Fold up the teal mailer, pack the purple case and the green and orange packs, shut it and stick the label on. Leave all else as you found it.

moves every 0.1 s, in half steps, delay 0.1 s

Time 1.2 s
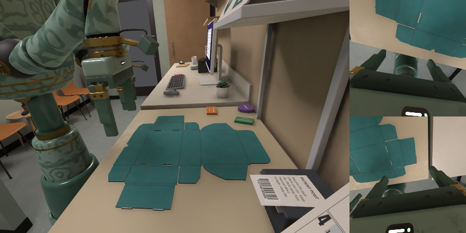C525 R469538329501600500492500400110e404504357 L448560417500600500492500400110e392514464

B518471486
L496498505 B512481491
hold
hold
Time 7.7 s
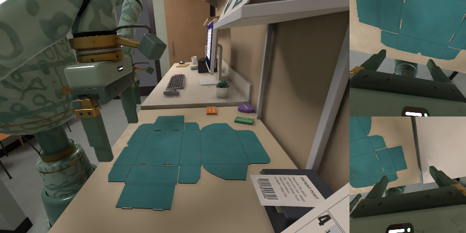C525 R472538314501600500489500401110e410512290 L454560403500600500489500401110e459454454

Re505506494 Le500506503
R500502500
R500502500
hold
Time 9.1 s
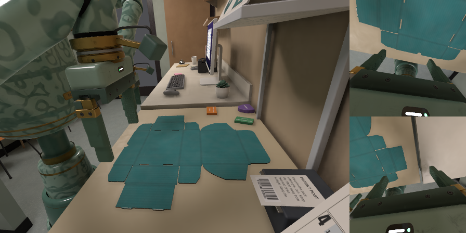C525 R472538314500600500489500401110e411513289 L454560403500600500489500401110e459455455

Re507506488 Le499506504
R499500502 L500500500
Re502504494 Le499504502
hold
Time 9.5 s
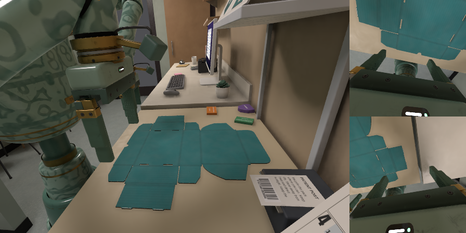C525 R472538314500600500489500401110e412514287 L454560403500600500489500401110e459456456

R498500499
hold
hold
hold
hold
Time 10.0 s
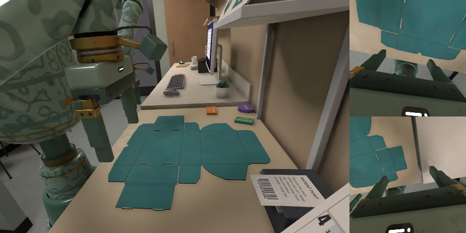C525 R472538314500600500489500401110e412514286 L454560403500600500489500401110e459456456

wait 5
R500500500
hold
hold
hold
R500500500500500497500
R500500500497498498500
R502500497494494498500
R506498495489490494500
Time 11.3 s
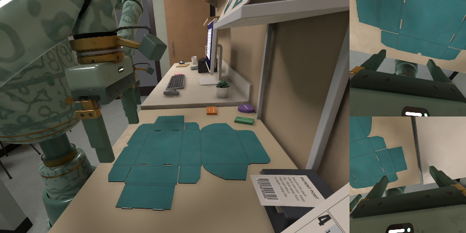C525 R473538314501600500489500401110e412515286 L454560403500600500489500401110e459456456

R510498493486486492500
R513496490482482491500e506498502
R517492488476478489500e508498503
R520488487471472488500e509498504
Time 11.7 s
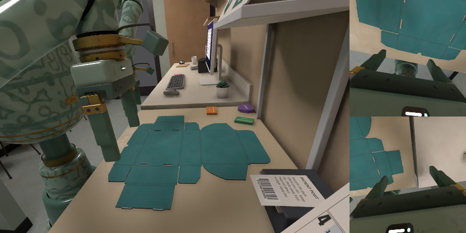C525 R474538313506600492497492400110e413514286 L454560403500600500489500401110e459456456

R522484487466468489500e509496504
R522478487460466487500e509494504
R527470488455464486500e509492502
R527462491452462486500e510494503
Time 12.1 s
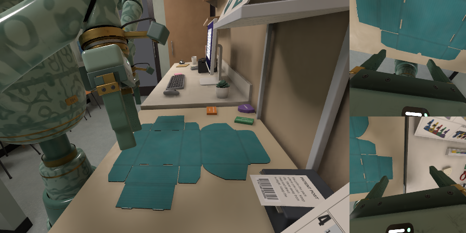C525 R479535310519593469518466408110e415513287 L454560403500600500489500401110e459456456

R528454493447458487500e511494506
R528444499442458486500e511492506
R526434505437458487500e511492506
R522424511433458489500e512492507
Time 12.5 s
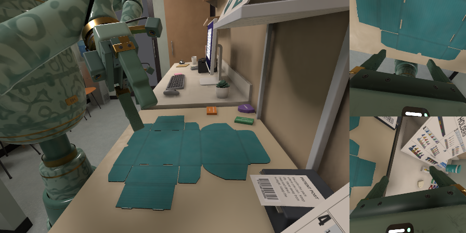C525 R485526308540574446537433435110e417511288 L454560403500600500489500401110e459456456

R515414519428460488500e514490505
R511406518423466489500e512490504
R504406498412480493500e506490499
R498410463402502500500e497490490
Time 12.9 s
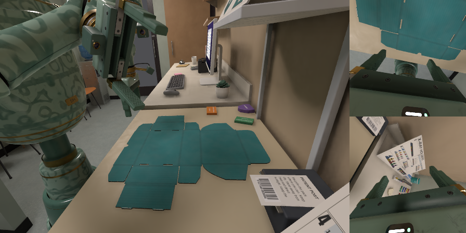C525 R489509311562538432542410488110e420509289 L454560403500600500489500401110e459456456

R489414439392520506500e488492483
R477412437383534512500e483494479
R464410458379546516500e481494478
R452414484374560517500e480494477
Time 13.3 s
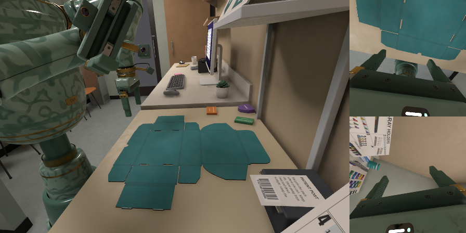C525 R487490302555482418548427549110e418507286 L454560403500600500489500401110e459456456

R442426514359580521500e474496475
R441458551339606523500e465500473
R450512592323626518500e459502471
R464586621316632503500e456502469
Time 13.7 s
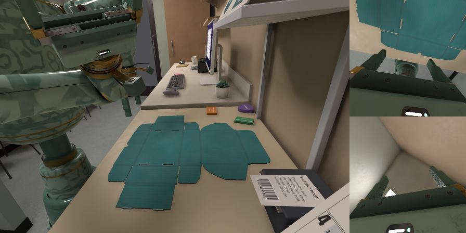C525 R476476304524416451587496550110e412507281 L454560403500600500489500401110e459456456

R467652629319622480500e457500470
R450666635341590452500e471492478
R414628643380544424500e496480489
R381584643414508405500e515474497
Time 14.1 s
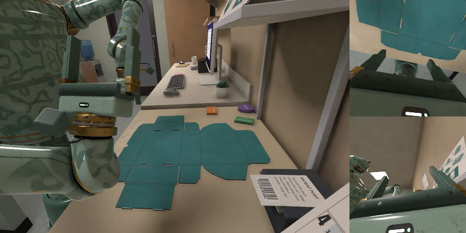C525 R467500330512416553592490463110e405507276 L454560403500600500489500401110e459456456

R368574623437488394500e523472500
R368584591450478387500e522474501
R376598557462472381500e523472503
R391606528475464378500e523470503
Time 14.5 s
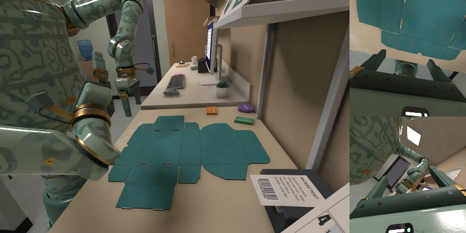C525 R445515354471454584564425481110e408502276 L454560403500600500489500401110e459456456

R409610504484456379500e523468503
R435606483492450386500e520470503
R457602467499442389500e518472503
R478596456504436395500e518472503
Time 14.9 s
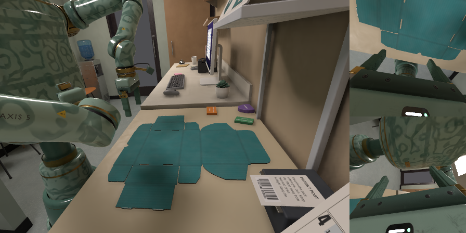C525 R422540358432517571477403501110e412496276 L454560403500600500489500401110e459456456

R499586452507432402500
R516574452508430410500
R532560454507428418500
R543548457506426426500
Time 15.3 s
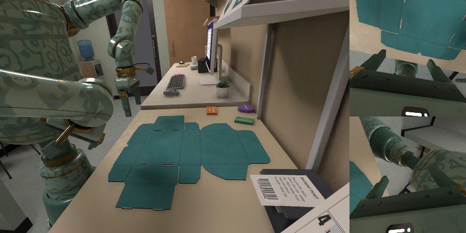C525 R421558348434564541425441471110e415491276 L454560403500600500489500401110e459456456

R547538461505428434500
R553526467504432442500
R555518474503434447500
R553510480501438453500e506484502
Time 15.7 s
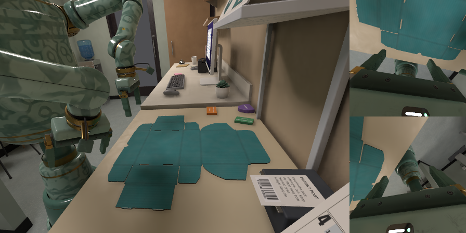C525 R431567340458589516431481430110e417486277 L454560403500600500489500401110e459456456

R548504486499444459500e503488500
R544498491499452464500e503490502
R539496495499456469500e501486498
R534494495497462475500e501490498
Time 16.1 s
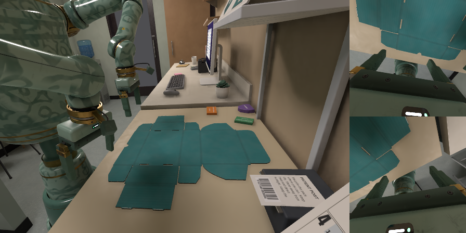C525 R440568337480598505459496409110e418483277 L454560403500600500489500401110e459456456

R527494498497470480500
R520494500498478486500
R513496500498486489500
R507498500499492494500
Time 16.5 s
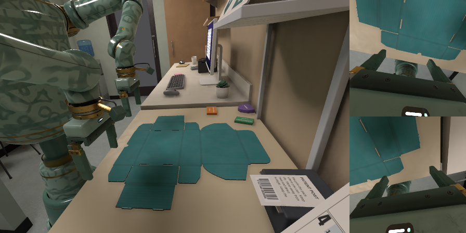C525 R447567336497600501483500401110e419481277 L454560403500600500489500401110e459456456

R503498500
hold
hold
hold
L498498499
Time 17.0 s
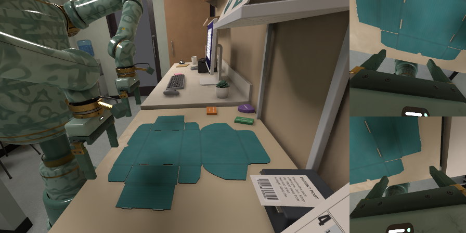C525 R448567336500600500488500401110e419481277 L454560403500600500489500401110e459456456

R499498502e500504497 Le499502502
Re501506498 L500498500
Re499508494 Le500504507
R500496500e499510494 L500496500e498504506
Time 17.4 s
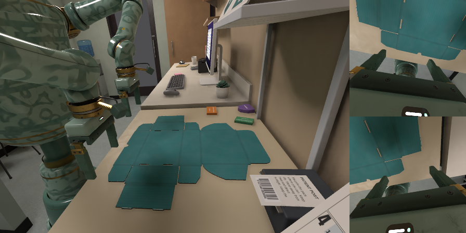C525 R448567337500600500488500401110e419482277 L454560403500600500489500401110e459456456

Re498514493 Le498506506
Re498516493 Le498508509
Re499516494 Le498508509
Re500518493 Le497510508
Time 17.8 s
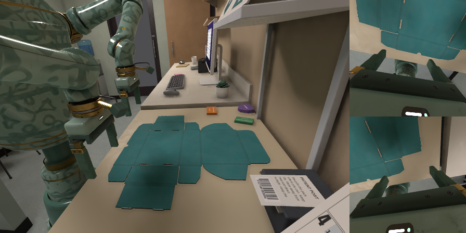C525 R448567336500600500488500401110e418484276 L454560403500600500489500401110e459457458

Re500520493 Le496510509
R500498500e500524493 Le496514512
Re499524492 Le496514512
Re500524493 Le496514512
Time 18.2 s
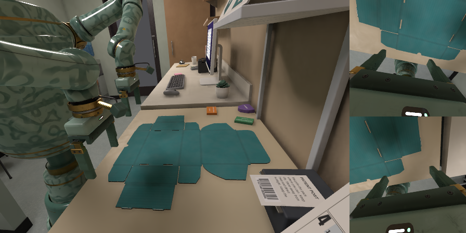C525 R448566336500600500488500401110e418489274 L454560403500600500489500401110e458460460

Re502524494 Le496516512
R499500502e502526494 Le496518512
Re502524494 Le494516511
Re502526494 Le494516511
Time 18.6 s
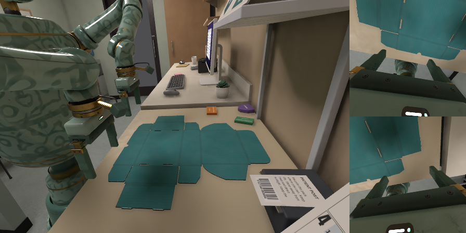C525 R448566336500600500488500401110e418494273 L454560403500600500489500401110e457463462

Re502526494 L497500500e496518509
Re504522495 Le497518510
Re502520497 Le497516508
Re502520497 Le497516508
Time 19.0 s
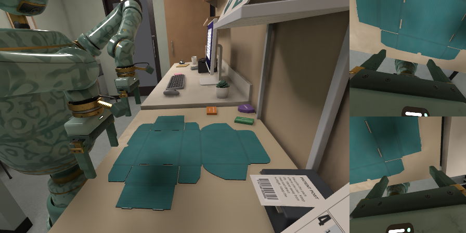C525 R448566336500600500488500401110e419499271 L454560403500600500489500401110e456467464

Re502516497 Le498514506
R500502500e502514497 L500502500e499512504
Re503510500 L500502500e498508503
Le499508502
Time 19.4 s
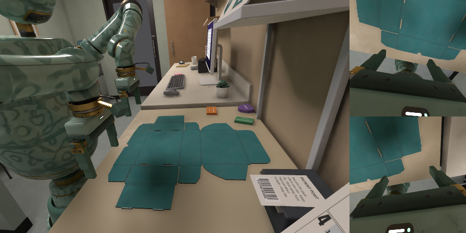C525 R448567336500600500488500401110e419502271 L454560403500600500489500401110e456469466

hold
hold
hold
hold
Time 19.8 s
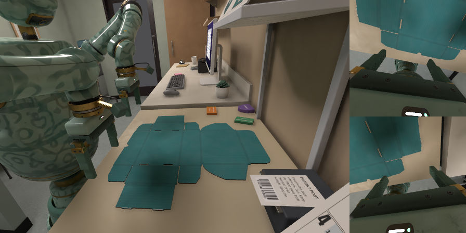C525 R448566336500600500488500401110e419503270 L454560403500600500489500401110e455470466

hold
R500512500500500500473 L503520535500500500473
R497522500500500500460 L508538569500500500460
R499526502500500500460 L509546587500500500464
R499526502500500500460 L509546587500500500460
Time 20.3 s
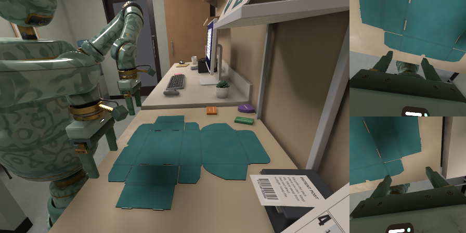C525 R448569336500600500488500401077e419504270 L455564410500600500489500401070e456473472

R500526500500500500461 L509546584500500500473
R497528500500500500469 L508548582500500500478e494568591
R499528502 L507548580e489588600
R499530502500500500495 L507548573501500498494e483588592
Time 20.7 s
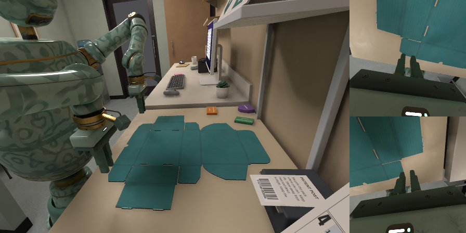C525 R448575336500600500488500401004e420507271 L457574427499600500488500401006e455482490

R500540503 L505552549e491584558
R500548503e509514502 L503556522e502570527
R499536502e508518503 L502538507
R499516502 L502516501
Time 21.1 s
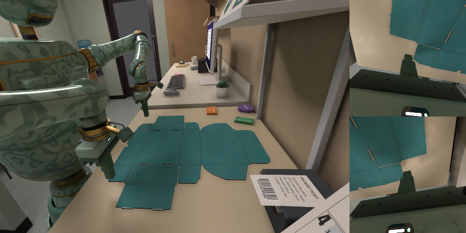C525 R448583337500600500488500401000e422511271 L458585438500600500488500401000e453500503

L499504502500500500500
L500498500
hold
hold
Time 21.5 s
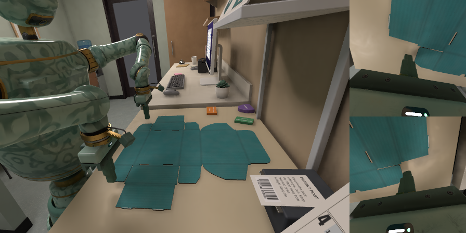C525 R448585337500600500488500401000e423512272 L459587438500600500489500401000e453502504

hold
R494520501498500499500 L502516494
R489536502 L504530488
R492536501 L501530488
R497522500 L502518494
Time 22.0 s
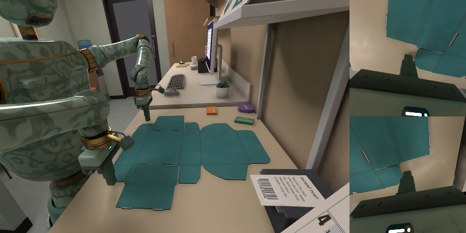C525 R447589338500600500488500401000e423514272 L459590437500600500488500401000e455503502

L498508499
hold
hold
R501502508 L498508496
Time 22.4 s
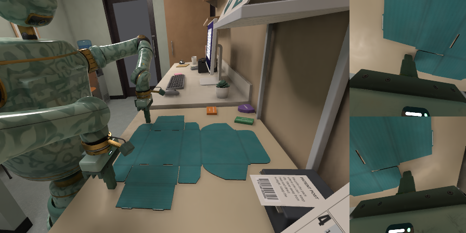C525 R447591338500600500488500401000e424516272 L459591437500600500489500401000e456504501

R502502517 L499506492
R504502521 L498504489
R503500520503500500500 L498502486
R503494512508500499500
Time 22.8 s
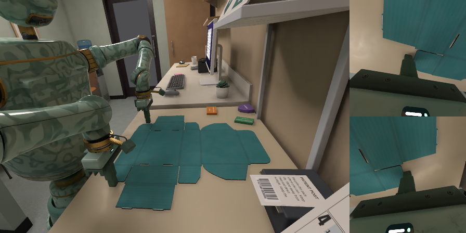C525 R447591340500600499488499401000e426516274 L459591436500600501489501401000e457504500

R501484508515500497500
R503476510525500497500
R502474511534500495500
R501476516538498496500
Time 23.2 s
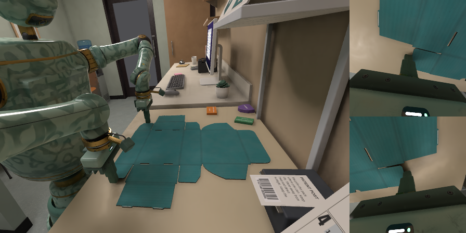C525 R447589342501600508488508401000e422516271 L459591436500600501488501401000e457504499

R503474522539498495500
R505468536538500493500
R507464553535500494500
R509472574531498496500
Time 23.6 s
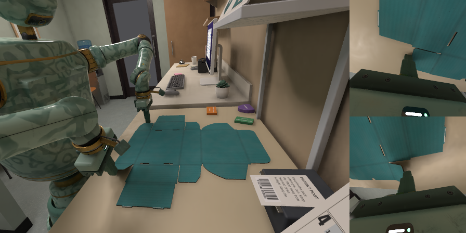C525 R448584344504595530488531405000e410518265 L459591436500600502488502401000e457504499

R509482580525500497500
R509502577514500498500
R508522572507500500500
R508538556
